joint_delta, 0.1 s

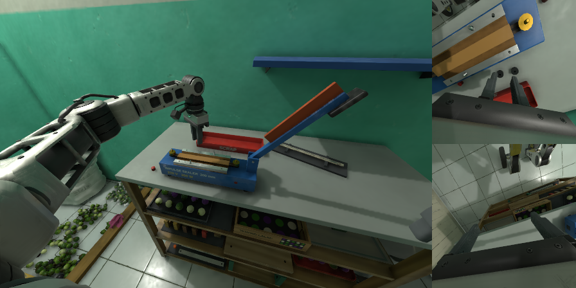R joints 129 66 -103 125 -64 100 -120, 319 -250 220, 0 0 -100, 0 100 0, 110. L joints 89 40 -81 66 86 -97 -6, 558 296 112, 0 0 -100, 51 86 0, 29. Torso joints 384. Base. Camera 122 34 426, 77 32 -56, 38 -93 0

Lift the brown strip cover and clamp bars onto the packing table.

R500500500500499500500500 L501535518639518473350500
